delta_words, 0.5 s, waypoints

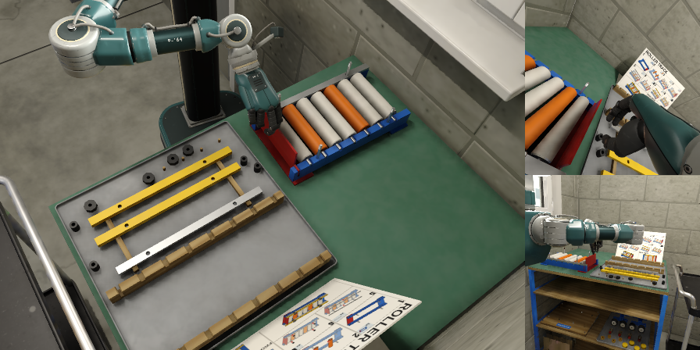R 56 877 669, 6 99 -15, 53 -15 -83, 24, tips 15 27 124, 24 66 125, 6 66 125, -10 40 66, -21 39 60. Base. Camera 1013, 5 86 51, 100 -5 0

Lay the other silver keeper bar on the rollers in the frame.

R left 115 near 155 tipnear 4 ccw 2 tipright 5 open 1t500499500i500500500m500500500r500500500l501500500 B500500500
